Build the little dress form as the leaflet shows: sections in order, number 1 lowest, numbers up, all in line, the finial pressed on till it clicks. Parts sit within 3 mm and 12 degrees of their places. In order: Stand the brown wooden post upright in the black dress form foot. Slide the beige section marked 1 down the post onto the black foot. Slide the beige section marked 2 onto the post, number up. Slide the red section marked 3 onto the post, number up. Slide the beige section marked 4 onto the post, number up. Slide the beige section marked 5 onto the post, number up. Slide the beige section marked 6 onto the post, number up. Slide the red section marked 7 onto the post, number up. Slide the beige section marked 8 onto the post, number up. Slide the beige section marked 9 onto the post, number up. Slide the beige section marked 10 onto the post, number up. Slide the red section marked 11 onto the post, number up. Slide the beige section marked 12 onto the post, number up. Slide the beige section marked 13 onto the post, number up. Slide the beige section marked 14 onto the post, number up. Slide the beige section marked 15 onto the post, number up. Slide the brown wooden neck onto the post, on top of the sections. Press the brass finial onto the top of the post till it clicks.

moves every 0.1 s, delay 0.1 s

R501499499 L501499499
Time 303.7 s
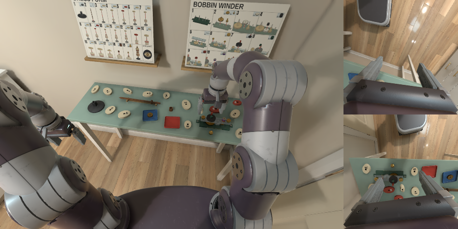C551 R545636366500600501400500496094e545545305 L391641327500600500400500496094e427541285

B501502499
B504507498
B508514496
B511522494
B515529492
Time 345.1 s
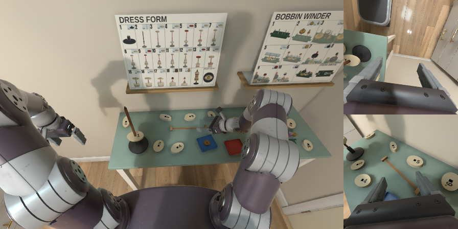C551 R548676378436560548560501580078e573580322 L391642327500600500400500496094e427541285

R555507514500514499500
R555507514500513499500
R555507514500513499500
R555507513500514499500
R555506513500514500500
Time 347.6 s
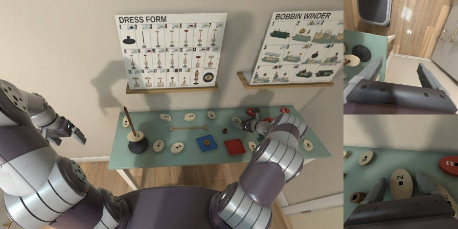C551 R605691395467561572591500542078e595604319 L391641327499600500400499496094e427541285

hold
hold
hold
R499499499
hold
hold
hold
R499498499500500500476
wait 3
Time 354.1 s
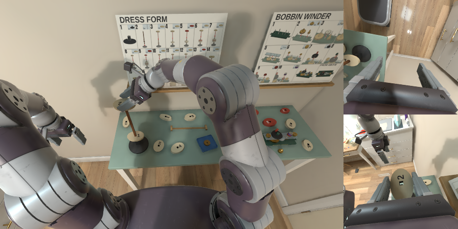C551 R447607354420560493491500600059e524547302 L392642327500600500400500496094e428541285

R502500498
R502501497500499500500
R502503497
R502504498
R502504499
R501503499
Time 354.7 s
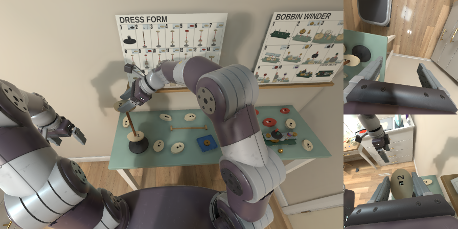C551 R448609353420560492491500600059e524547302 L392642327500600500400500496094e428541285

R500503499
R500502499
R501502499
R501502499
R502501499
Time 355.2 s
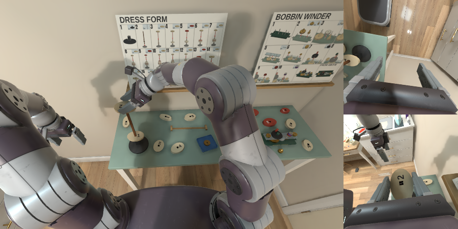C551 R448611353421560492491500600059e524548303 L392642327500600500400500496094e428541285

hold
R501499499
hold
hold
R501507499
R502517499
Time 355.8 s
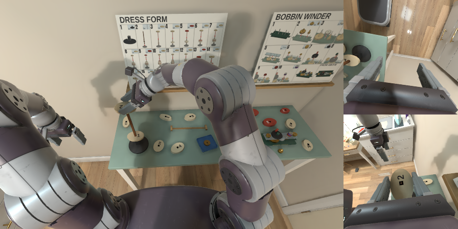C551 R448613353421560492490500600059e523548303 L392642327500600500400500496094e428541285

R502530499
R502540499
R501545498
R501545498
R502546498
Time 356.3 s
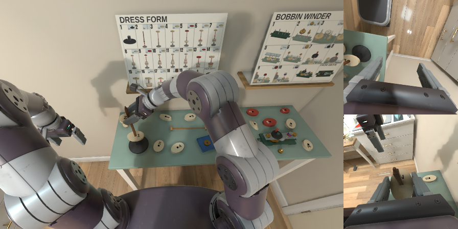C551 R447635353420560492490500600059e519557310 L392642327500600500400500496094e428541285

R502546499
R502546499
R502545499
R502539499
R502531499
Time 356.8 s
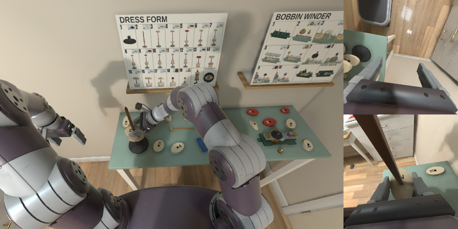C551 R448660353421560492490500600059e515572319 L392642327500600500400500496094e428541285

R501519499
R501508499
hold
hold
hold
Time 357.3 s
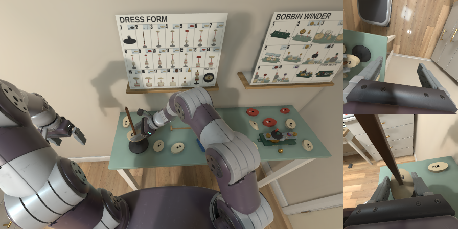C551 R448665353420560493491500600059e514576321 L392642327500600500400500496094e428541285

R501500499500500500518
hold
R501499499
hold
hold
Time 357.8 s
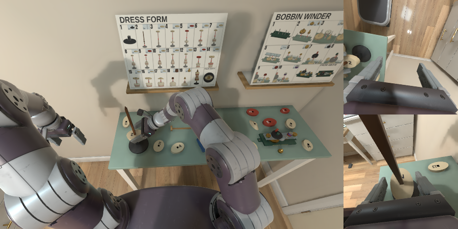C551 R448666353420560493491500600077e514576321 L392642327500600500400500496094e428541285

hold
hold
hold
R504498500 L497498493500498500500
R509496500 L493497486500495500500
R515494500 L487495475501491501500
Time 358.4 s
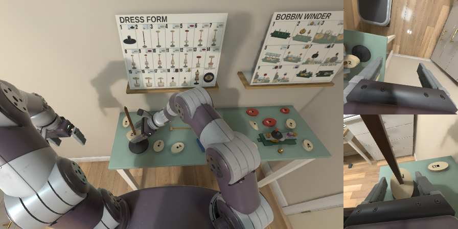C551 R449665353420560493491500600077e515575320 L390641325500600500400500494094e428541283

R520493500 L482494465501487501500
R527492500e515489504 L480494457500485501500e498499490
R534493499500499500500 L480494451500483501500e500495479
R541494499500498500500 L483493449500482501500e503495478
R547496497500498500500 L487494447500482501500e505495479
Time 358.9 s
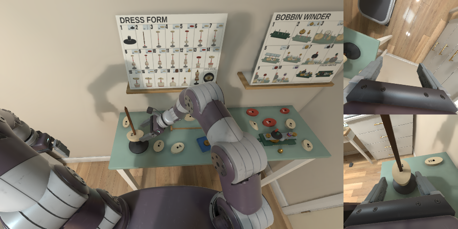C551 R463662354420560492490500600077e525570322 L380639304499600502406499467094e428538272

R551497495500497500500 L491495446499482502500e507495480
R553498495 L495495447499482502500e508496482
R554499495499497499500 L498496451499483501500e508496485
R555500495499496499500 L500497456499485501500e507497488
R555500495500497500500 L501498467499488501500e506498492
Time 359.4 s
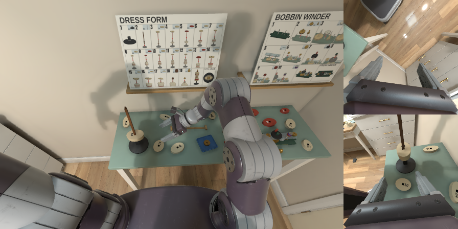C551 R492661352421560489486500599077e542568323 L376637276496600502422498438094e431536263

R554499495500497500500 L502498479498492500500e504499495
R554499495499497500500 L502499490e502500498
R554500495499497500500 L501499497e501500500
R554500496500497499500 Le501500500
R554499496500497499500
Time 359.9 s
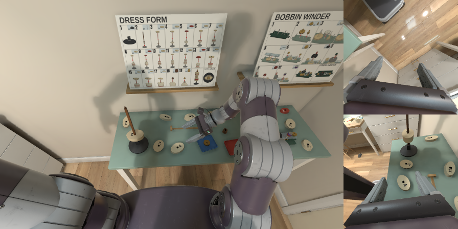C551 R522661349421560485481499598077e561568322 L376636269496600500428497431094e432536261

R554500495500497499500
R554500495500497499500
R549500496500497500500
R542500496499497500500
R530499497
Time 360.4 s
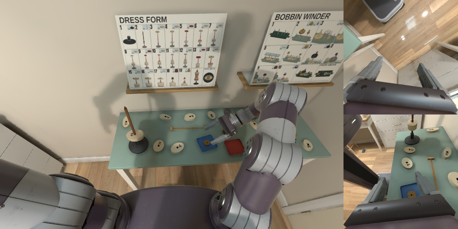C551 R550660347422560482477499597077e576573320 L376636269496600500428497431094e432536262

R518500498500499499500
R509500499
hold
hold
hold
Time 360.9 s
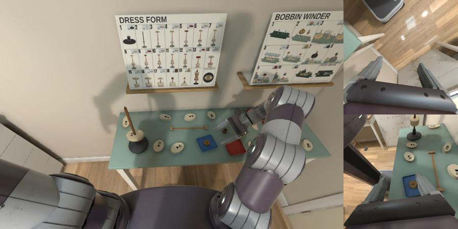C551 R557661346423560481475500597077e579574320 L376636269496600500428497431094e432536261

hold
hold
R499500500 L500499498
R498500500
hold
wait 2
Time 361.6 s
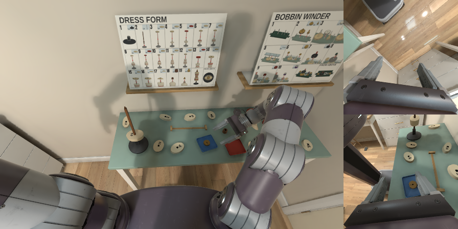C551 R556661347423561481475500597077e579574320 L376636269496600500428497431094e432536261

B500498500
B501491500
B503482500
B504473500
B505465500
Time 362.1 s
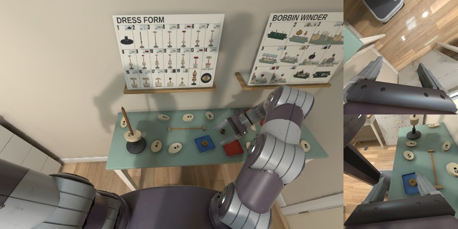C551 R557661347423561481475500597077e580574320 L377637269496600500428497431094e434536262

R503500500 B506457500
B507450499
B508444499
B509439500
B509436500
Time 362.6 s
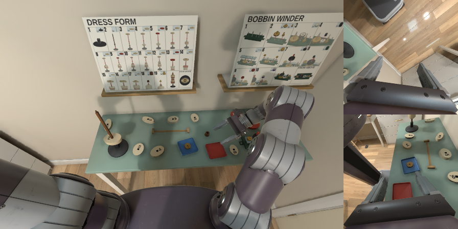C551 R557661347423561481476500597077e579574320 L376636269496600500428497431094e433536262

B510434499
B510433499
B509434500
B509436500
B509439500
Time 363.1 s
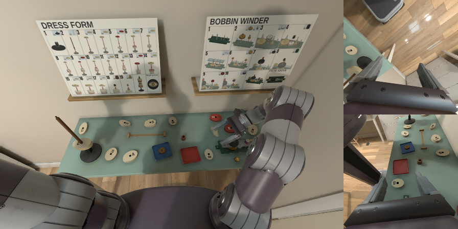C551 R556661347423560481475500597077e578574320 L376636268496600500428497431094e432536261

B508443500
B507449499
B506456499
B505464500
B504472500
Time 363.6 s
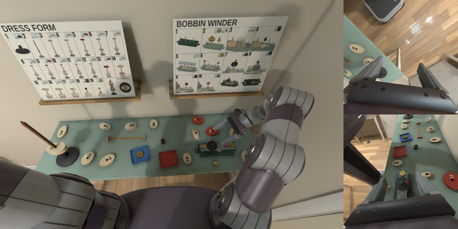C551 R556661347423560481475500597077e577574320 L375636268496600500428497431094e431536261

B503481500
B502491500
hold
hold
hold
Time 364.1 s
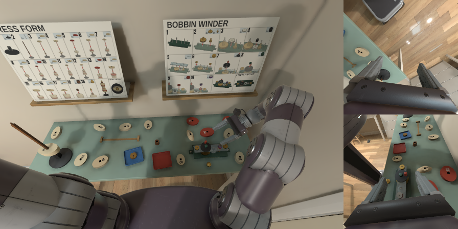C551 R556661347423561481475500597077e579574320 L376636268496600500428497431094e432536261

hold
hold
hold
hold
R499500500
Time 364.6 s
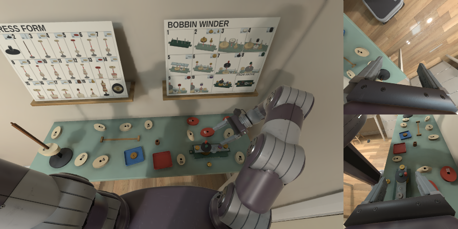C551 R557661347423561481475500597077e579574320 L376636269496600500428497431094e432536261

R499505502
R500512505
R499522514
R499530523
R498535529
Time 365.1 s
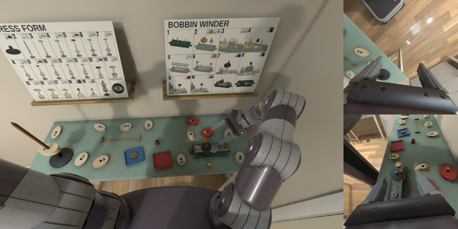C551 R556670353423560480475500597077e579584325 L376636269496600500428497431094e432536262

R498535534
R498529536
R498522535
R498513527
R498506517
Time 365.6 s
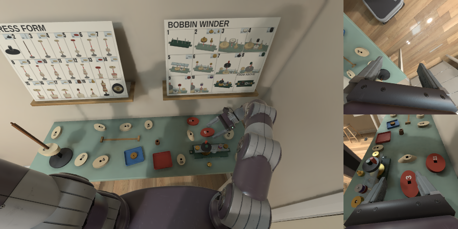C551 R555684371423560479475501597077e577607334 L376636268496600500428497431094e432536261

R499501508
hold
R500499500
hold
hold
R499501499
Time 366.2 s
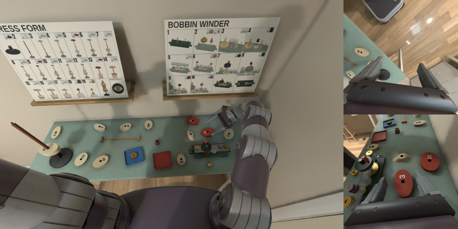C551 R555685373423560480475500597077e577609334 L376636268496600500428497431094e432536261

R498503499
R497507499500501500500
R495509500
R495510500500501500500
R495510499500502500500
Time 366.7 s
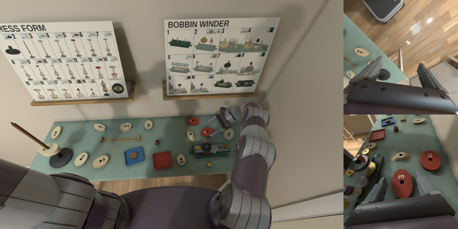C551 R553689374422560481477500597077e576613335 L376636268496600500428497431094e432536261

R496507499
R498504499
hold
hold
hold
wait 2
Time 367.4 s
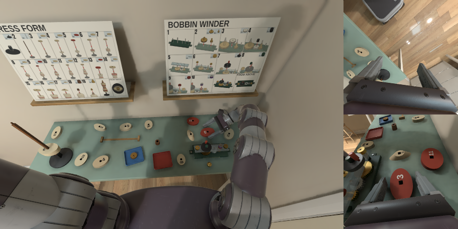C551 R552691373422560482478500598077e576614335 L376636268496600500428497431094e432536261

hold
hold
R500499499500500500477
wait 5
R500494499
R498489499500500501500
